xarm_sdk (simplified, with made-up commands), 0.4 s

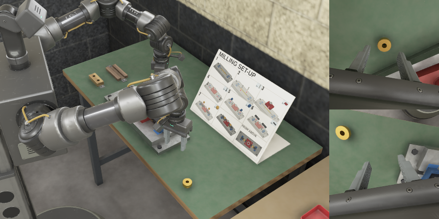R 504 -215 103, -1 0 -100, -61 80 0, 56. L 601 197 67, 0 0 -100, -50 -87 0, 56. Base. Camera 108 -1228 1163, 26 73 -64, 94 -34 -1
right.set_servo_cartesian([503.5, -214.7, 103.5, 179.8, -0.2, -142.7])
right.set_gripper_position(435)
left.set_servo_cartesian([601.2, 197.3, 66.9, 179.9, 0.1, -29.7])
left.set_gripper_position(435)
base.move(0.0, 0.0, 0.0)

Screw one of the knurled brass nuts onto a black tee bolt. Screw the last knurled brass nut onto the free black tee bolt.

right.set_servo_cartesian([503.6, -298.0, 95.7, 180.1, 0.0, -93.6])
left.set_servo_cartesian([602.3, 196.8, 66.8, 179.9, 0.2, -29.5])
base.move(0.2, 0.0, 0.0)
